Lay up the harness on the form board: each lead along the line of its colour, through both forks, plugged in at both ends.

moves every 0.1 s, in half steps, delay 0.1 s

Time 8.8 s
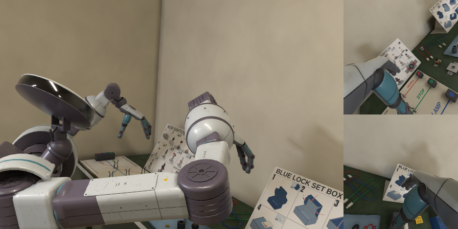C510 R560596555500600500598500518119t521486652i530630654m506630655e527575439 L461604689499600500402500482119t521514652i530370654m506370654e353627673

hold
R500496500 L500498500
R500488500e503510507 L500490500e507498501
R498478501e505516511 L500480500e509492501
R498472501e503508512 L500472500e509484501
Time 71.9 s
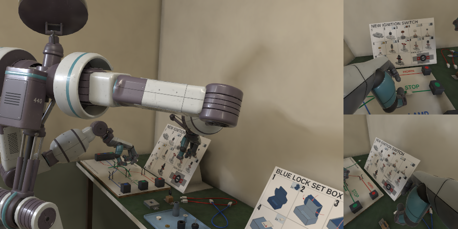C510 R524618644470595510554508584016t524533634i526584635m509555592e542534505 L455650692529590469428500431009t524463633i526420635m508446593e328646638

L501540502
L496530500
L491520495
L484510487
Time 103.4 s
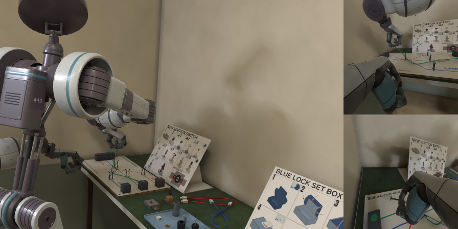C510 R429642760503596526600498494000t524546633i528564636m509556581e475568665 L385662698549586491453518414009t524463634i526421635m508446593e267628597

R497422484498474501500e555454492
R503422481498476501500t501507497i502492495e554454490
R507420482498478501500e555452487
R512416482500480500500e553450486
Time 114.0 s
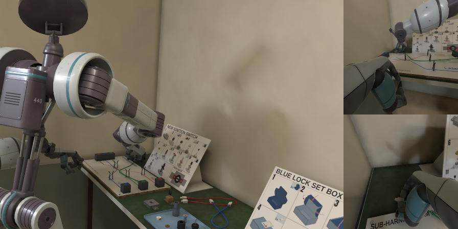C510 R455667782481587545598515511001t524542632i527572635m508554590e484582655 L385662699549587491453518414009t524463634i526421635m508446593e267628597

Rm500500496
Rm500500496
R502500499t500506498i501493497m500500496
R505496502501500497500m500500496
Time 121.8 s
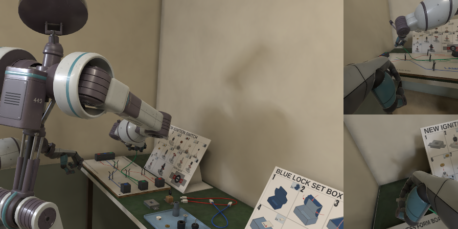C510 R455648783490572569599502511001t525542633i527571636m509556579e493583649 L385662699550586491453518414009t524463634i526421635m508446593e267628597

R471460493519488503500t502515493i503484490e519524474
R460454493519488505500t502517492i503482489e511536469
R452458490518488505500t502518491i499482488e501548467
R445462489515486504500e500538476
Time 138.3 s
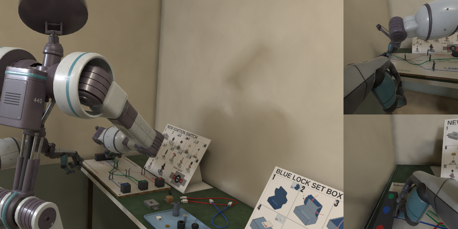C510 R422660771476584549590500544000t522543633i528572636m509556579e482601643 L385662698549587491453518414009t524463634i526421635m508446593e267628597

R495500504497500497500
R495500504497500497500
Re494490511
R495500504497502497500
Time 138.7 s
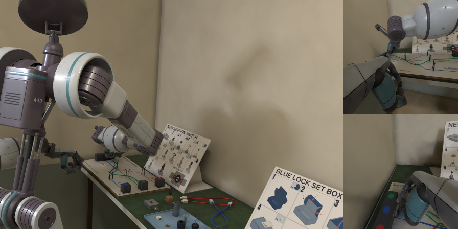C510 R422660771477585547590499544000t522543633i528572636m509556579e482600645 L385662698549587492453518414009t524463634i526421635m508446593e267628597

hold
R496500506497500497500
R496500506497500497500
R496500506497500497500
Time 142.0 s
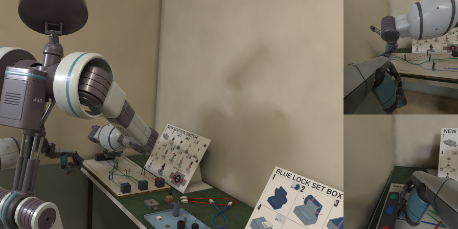C510 R421660772485589543592496539000t520544632i528572636m509556579e475599649 L385662698549587492453518414009t524463634i526421635m508446593e267628597

R494500511487494499500
R494500511493492499500
R493502509503494503500
R492504508512496508500
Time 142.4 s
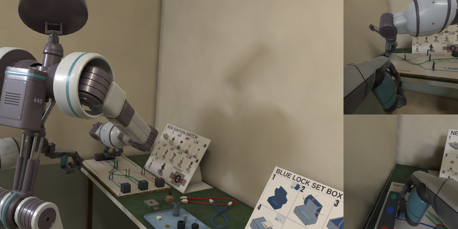C510 R421660772484590540591498542000t520544632i527572636m509556579e476598649 L385662698549587492453518414009t524463634i526421635m508446593e267628597

R492504508511498506500
Re499498503
hold
hold
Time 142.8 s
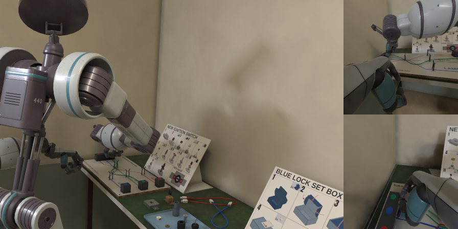C510 R421660772481588544591498542000t520544632i527572636m509556579e478598648 L385662698549587492453518414009t524463634i526421635m508446593e267628597

hold
R494504507
R496504502
R499504498
R500504496
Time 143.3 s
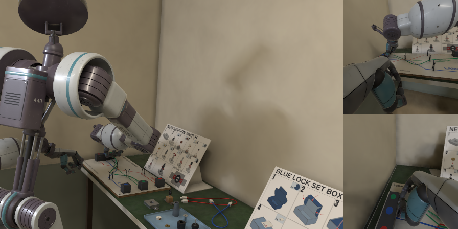C510 R421660772481588544590498543000t521544632i528572636m509556579e479599647 L385662698549587492453518414009t524463634i526421635m508446593e267628597

hold
hold
hold
hold
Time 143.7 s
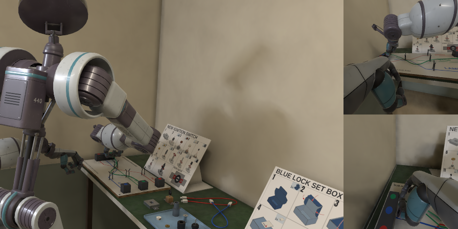C510 R421660772481588544590498543000t521543632i528571636m509556579e479599647 L385662698549587491453518414009t524463634i526421635m508446593e267628597

R501502497
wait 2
Rt502509496i501490495
Rt500500499i500499500
Rt500499500i500501500
hold
Rt500498500i500502500
hold
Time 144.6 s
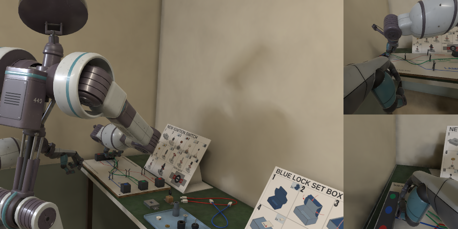C510 R421660772481588544590498543002t521542632i528573636m509556579e479599647 L385662698549587491453518414009t524463634i526421635m508446593e267628597

Rt500494500i499506499m500500501
Rt501493501i498509499m500499506
Rt502495501i499506499m500498509
Rt502499501m500498509
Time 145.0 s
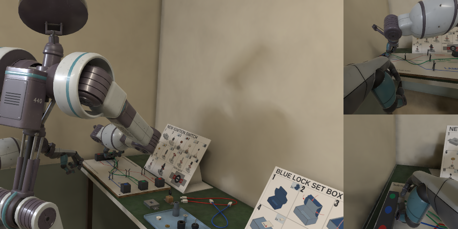C510 R422660772481588544590498543012t522536633i526581636m509555585e479599647 L385662699549586491453518414009t524463634i526421635m508446593e267628597

Rm500500507
Rt501500500m500501505
R500496500
R500486500
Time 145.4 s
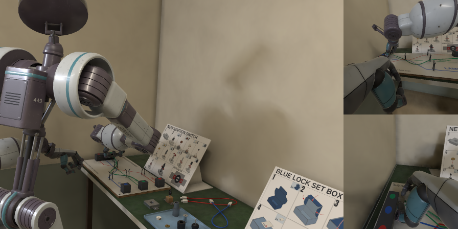C510 R422660772481588544590498543011t524536633i526581635m509555592e479599647 L385662699549586491453518414009t524463634i526421635m508446593e267628597

R500474500i499500500
R500468500
R500470500e509484507
R501476502
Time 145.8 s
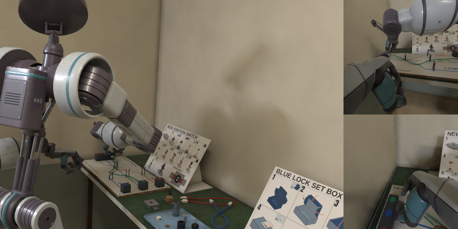C510 R422653772481588544590498543012t524536633i526581635m509555592e481597647 L385662698549586491453518414009t524463634i526421635m508446593e267628597

R501484502
hold
hold
hold
R502482495498500501500i500499500
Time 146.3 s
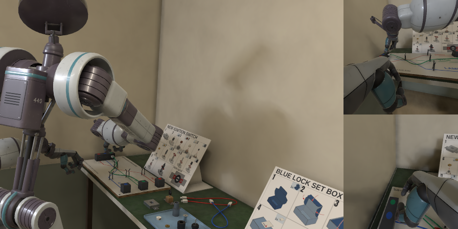C510 R422652772481588544590498543012t524536633i526581635m509555592e481596648 L385662698549587491453518414009t524463634i526421635m508446593e267628597

R508464488496498500500t500502499i500497499m500500499
R520452472490496498500t500501500i500499500m500500501
R535452450483496496500t500501500i500498500m500499500e553470490
R550456433476494495500t501504499i501496499m500500497e566468482
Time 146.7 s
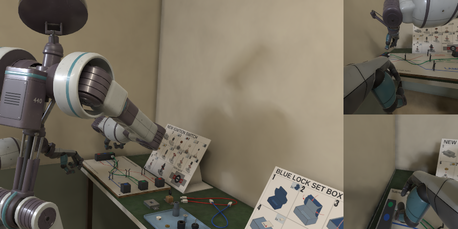C510 R424644767481590539590499545010t524537633i526579635m509555593e489592646 L385662699550586491453518414009t524463634i526421635m508446593e267628597

R556466422472492495500t500499500i500499500m499500500e568470475
R559480416470492496500t500500501i500502500m500500501e565476470
R560482417469492494500e562474467
R561490415469494494500m500500501e557478467
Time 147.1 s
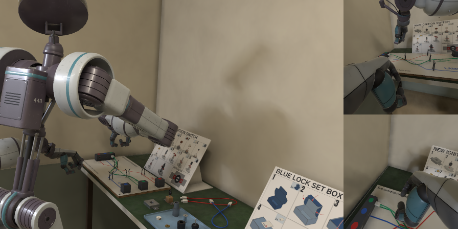C510 R438638746484597518587506549009t524537633i526579635m509554593e503586640 L385662698550586491453518414009t524463634i526421635m508446593e267628597

R561492415471496493500e555480466
R565496413473498494500e552484460
R566496415476500495500e553484456
R568498414479502496500e551486452
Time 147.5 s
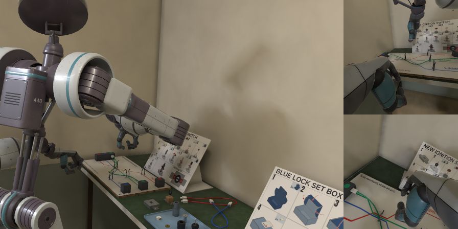C510 R452636727487599500587511549009t524538634i526580635m508554593e515583630 L385662699550586491453518414009t524463634i526421635m508446593e267628597

R568500416481506495500e551488447
R571500417485508496500e550490444
R574500418489510496500e551490437
R576504419491512495500e551492430
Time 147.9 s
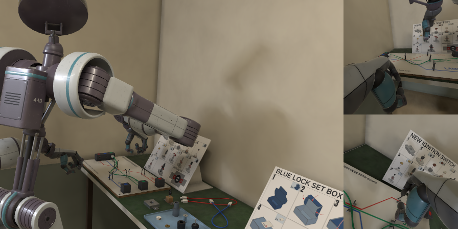C510 R465636711490599492589513544009t524538634i526580635m508554593e527581617 L385662699550586491453518414009t524463634i526421635m508446593e267628597

R577502421494514496500e546490426
R577506421497516497500e546490419
R579506420498518496500e544488416
R580508422503520497500e543486412
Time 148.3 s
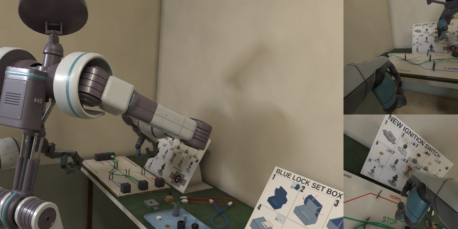C510 R481637693491599491593511534009t524538634i526580635m508554593e537579599 L385662699550586491453518414009t524463634i526421635m508446593e267628597

R581504424505522496500e539482409
R581506424505522496500e534482407
R581508424505522496500e530478407
R581510424507524495500e528476408
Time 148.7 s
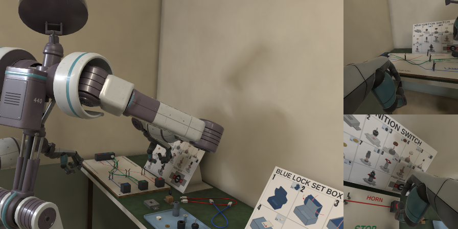C510 R501639674493600497598507517009t524538634i526580635m508554593e544574578 L385662698550586491453518414009t524463634i526421635m508446593e267628597

R581510426507524495500e523472407
R581512426507524495500e520470409
R581510426507526497500e516464410
R579514425507526497500e510464413
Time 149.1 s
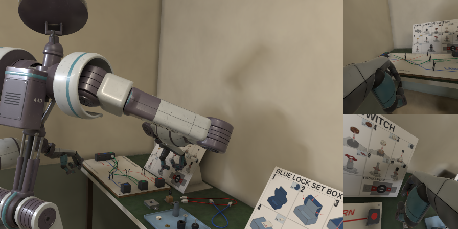C510 R516641660496600503600504501009t524538634i526580635m508554593e549568558 L385662699550586491453518414009t524463634i526421635m508446593e267628597

R580512428508526494500e507462416
R581514426508526494500e505460420
R581518426508528494500e503460425
R582516428509530496500e499458433
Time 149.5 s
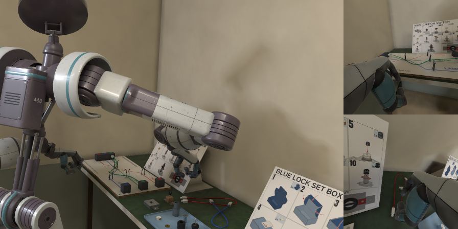C510 R536644642501599511598501478009t524538634i526580635m508554593e549559540 L385662698550586491453518414009t524463634i526421635m508446593e267628597

R580518428509530496500
R578522429508528494500
R578524434509528492500
R578528438509528492500
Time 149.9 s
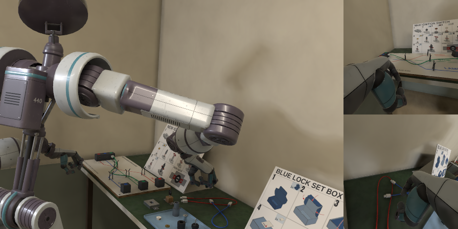C510 R552648629507598516592500460009t524538634i526580635m508554593e549551528 L385662698550586491453518414009t524463634i526421635m508446593e267628597

R575532446508526494500
R566540461507520495500
R554544474504516494500
R536540489502510495500
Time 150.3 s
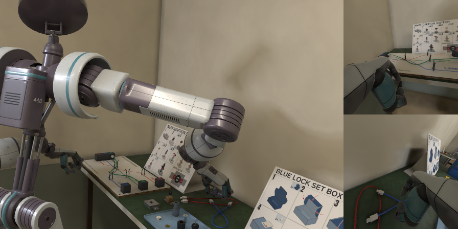C510 R569657618515597520582499443009t524538634i526580635m508554593e548549525 L385662698549586491453518414009t524463634i526421635m508446593e267628597

R520530500501506497500
R508516503
hold
hold
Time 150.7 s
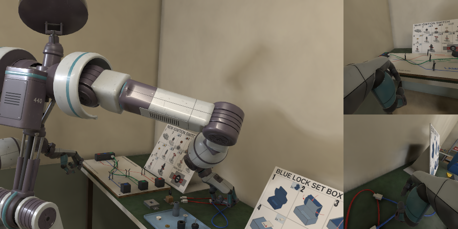C510 R571661618516597520581499441009t524538634i526580635m508554593e548552526 L385662699549587491453518414009t524463634i526421635m508446593e267628597

hold
hold
R502510506
R505520511
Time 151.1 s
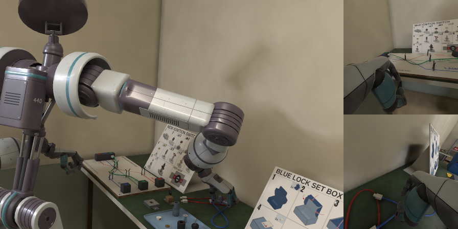C510 R571662619517597520581499441009t524538634i526580635m508554593e548553526 L385662698549586491453518414009t524463634i526421635m508446593e267628597

R506524515
R509522516
R509520516e502512521
R506516515
